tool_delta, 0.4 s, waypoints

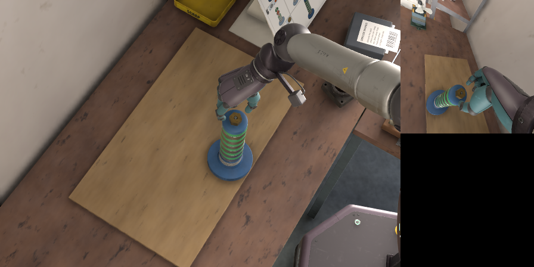R 90 1216 610, 0 100 0, -95 0 -33, 29, tips 15 16 124, 15 77 125, 6 44 74, -10 40 66, -21 39 60. Camera 1500, 1 91 42, 100 -1 0

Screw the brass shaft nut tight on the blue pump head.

R501499500500500495501t500499500i500501500m500500499r500500500l501500500
